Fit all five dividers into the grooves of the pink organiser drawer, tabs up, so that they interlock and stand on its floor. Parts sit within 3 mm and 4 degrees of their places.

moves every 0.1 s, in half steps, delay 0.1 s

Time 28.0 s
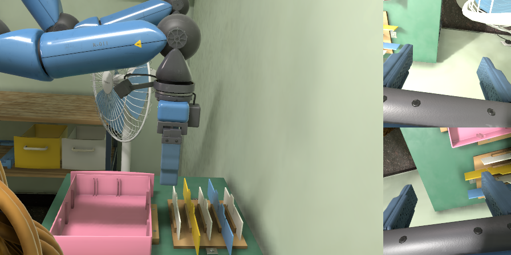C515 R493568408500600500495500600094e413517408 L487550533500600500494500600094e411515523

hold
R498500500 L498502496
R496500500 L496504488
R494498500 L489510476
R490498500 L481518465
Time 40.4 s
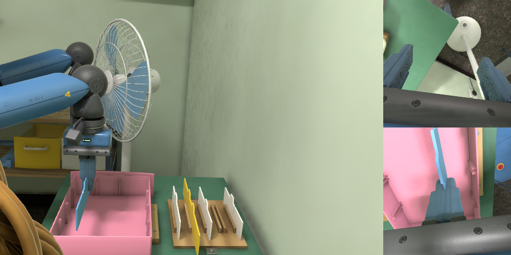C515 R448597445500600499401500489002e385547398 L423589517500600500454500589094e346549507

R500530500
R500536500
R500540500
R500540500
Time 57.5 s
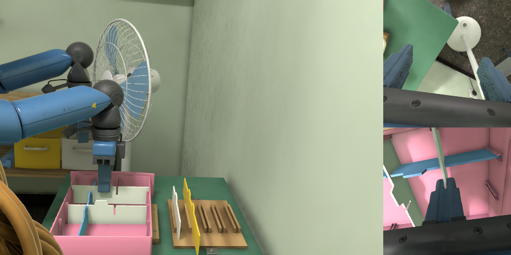C515 R453607465499600500488500599002e399550407 L423589517500600500454500589094e346549507

hold
hold
R500502500500500500516
hold
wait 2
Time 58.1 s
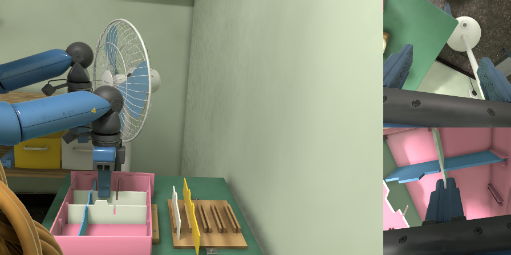C515 R453609465499600500488500599007e399550407 L423589517500600500454500589094e346549507

hold
hold
R498496499
R498478499
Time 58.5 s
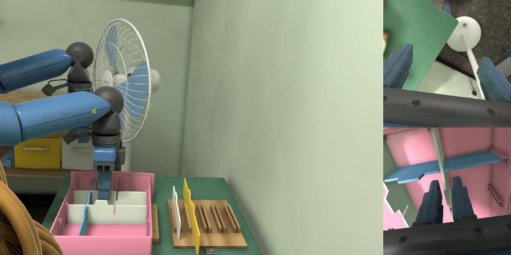C515 R453609465499600500488500599018e399550407 L423589517500600500454500589094e346550507

R500462500
R502456501
R502458501500502500500
R509472499500510500500
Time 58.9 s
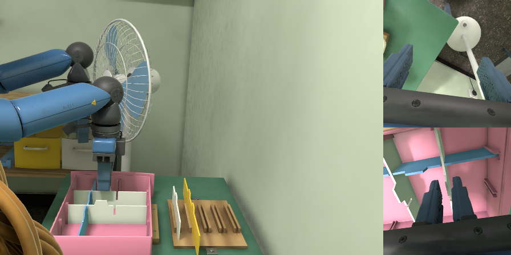C515 R453601465500600500488500599018e399550407 L423589517500600500454500589094e346549507

R521488496500522500500
R539494494500540500500
R553496492500554500500
R560500490500560500500
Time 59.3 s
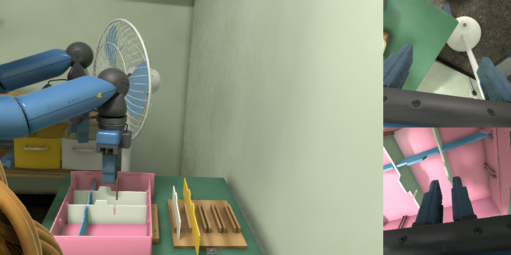C515 R461598464499600500517500598018e402550411 L423589517500600500454500589094e346549507

R561500493500562500500
R560500492498562499500
R560500490498562499500
R560498490501562498500
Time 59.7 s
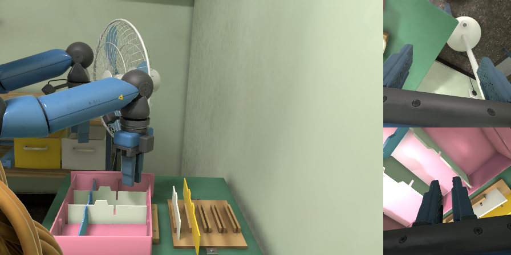C515 R473598462499600500556501583018e410550417 L423589517500600500454500589094e346549507

R560498492501562498500
R558500491498560499500
R558500490498560499500
R558500491501558498500
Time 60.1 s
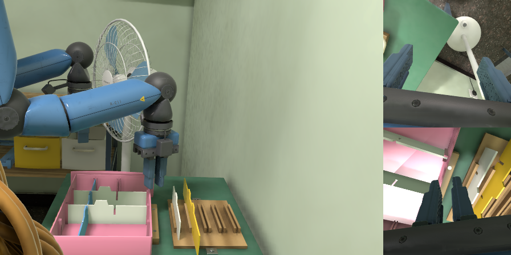C515 R488598460500600500591501542018e419548421 L423589517500600500454500589094e346549507

R552502494501554498500
R536504496500540500500
R521508496500522500500
R510522498500510500500
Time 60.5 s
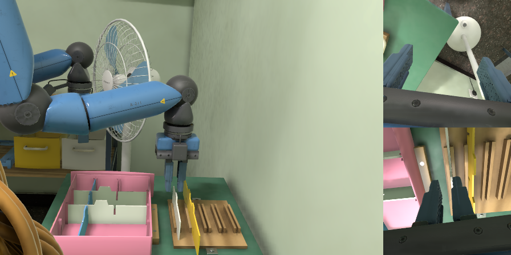C515 R496599459500600500599500514018e426547423 L423589517500600500454500589094e346549507

R503534499
R500536500
R500530500
R500516500
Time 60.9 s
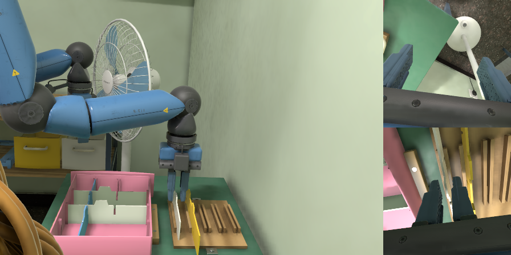C515 R497606459499600500599501511018e426547423 L423589517500600500454500589094e346549507

hold
R498500499
hold
hold
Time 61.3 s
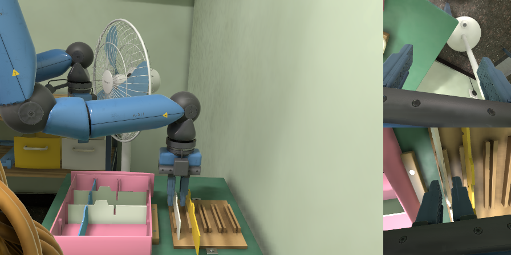C515 R497608459500600500599500511018e426547423 L423589517500600500454500589094e346549507

hold
R500500500500500500482
hold
hold
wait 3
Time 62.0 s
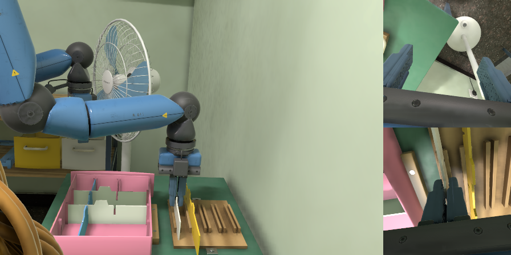C515 R497608459500600500599500511002e426547423 L423589517500600500454500589094e346549507

R500488500
R500468500
R500448500
R500432500
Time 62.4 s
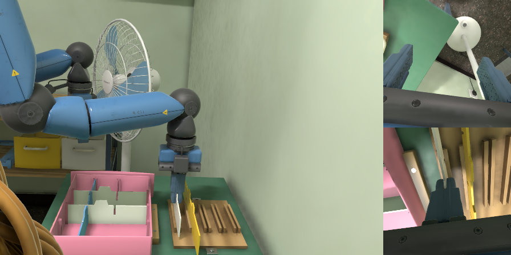C515 R497601459500600500599500511002e426547423 L423589517500600500454500589094e346549507

R494434498500496500500
R487452490500486500500
R473472480500470500500
R457484467500452500500
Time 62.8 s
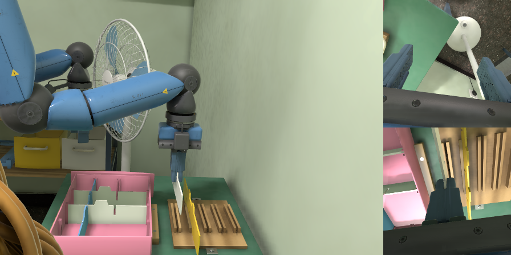C515 R495590457500600501598500519002e423547422 L423589517500600500454500589094e346549507

R448492459498442499500
R446498458498438499500
R446500458499438502500
R446500458499438502500
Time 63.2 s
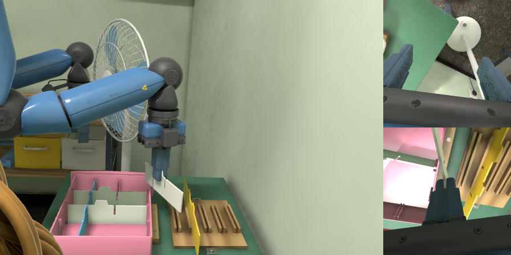C515 R484589448501600500580499560002e411550416 L423589517500600500454500589094e346549507

R446500458500438500500
R446500458500438500500
R446500458499438502500
R444500457499438502500
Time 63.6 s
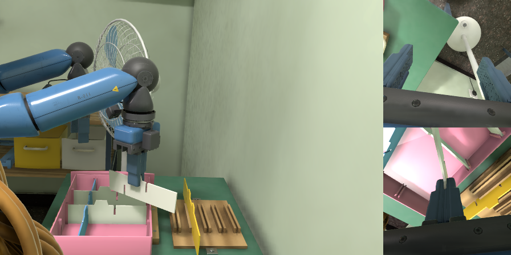C515 R470589438500600501538499593002e398550410 L423589517500600500454500589094e347549507

R446502458500440500500
R451506462498442499500
R461510469498454499500
R472514480500468500500
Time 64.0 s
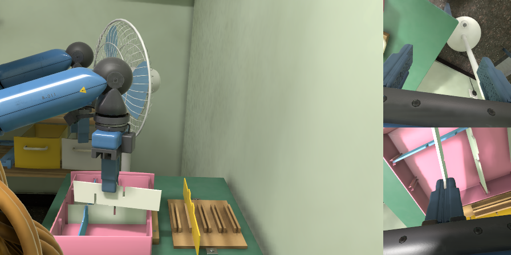C515 R459590429500600500496500600002e384548407 L423589517500600500454500589094e346549507

R485514489500482500500
hold
hold
hold
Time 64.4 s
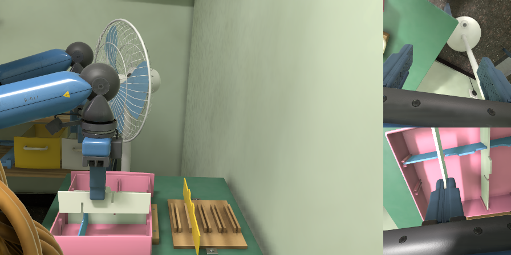C515 R457592428500600500488500599002e382547406 L423589517500600500454500589094e346549507

hold
R500508500499500502500
R500516500
R500524500
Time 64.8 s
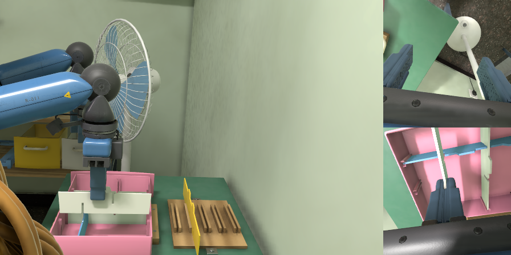C515 R458594428499600500489500599002e382547406 L423589517500600500454500589094e346549507

R500530500
R500536500
R498540499
R500540500
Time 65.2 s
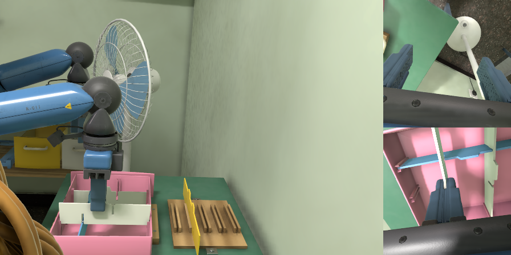C515 R458601428499600500489500599002e381547406 L423589517500600500454500589094e346549507

R500536500
R500528500
R500518500
R500508500
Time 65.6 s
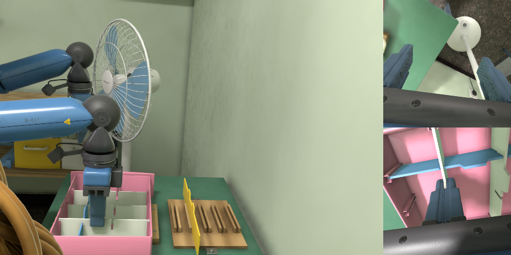C515 R458608428499600500489500599002e381547406 L423589517500600500454500589094e346549507

hold
hold
R500502500500500500516
hold
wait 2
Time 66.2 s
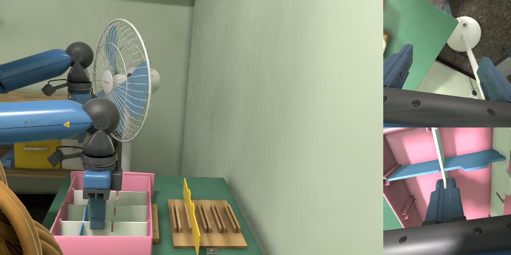C515 R458609428500600500489500599004e381547406 L423589517500600500454500589094e346549507

hold
hold
R500496500
R500480500
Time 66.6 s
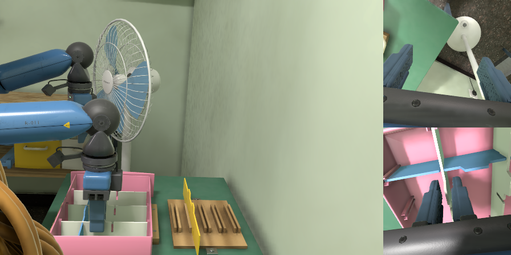C515 R458609428500600500489500599018e381547406 L423589517500600500454500589094e346550507

R500462500
R500456500
R500460500500498500500
R510472506500490500500
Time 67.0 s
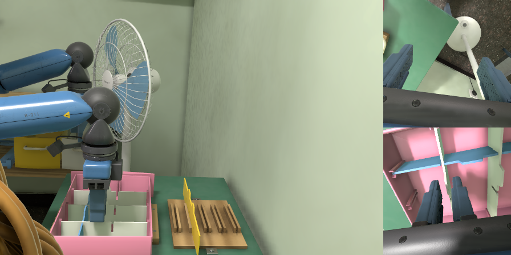C515 R458600428500600500488500599018e381547406 L423589517500600500454500589094e346549507

R523486518499480502500
R541496532499462502500
R557498545500446500500
R566498551500438500500
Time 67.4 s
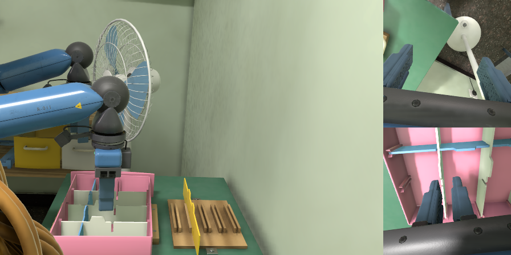C515 R466598435499600499461500592018e392549408 L423589517500600500454500589094e346549507

R566500551500438500500
R566500551500438500500
R564498550502438501500
R564498550503440499500
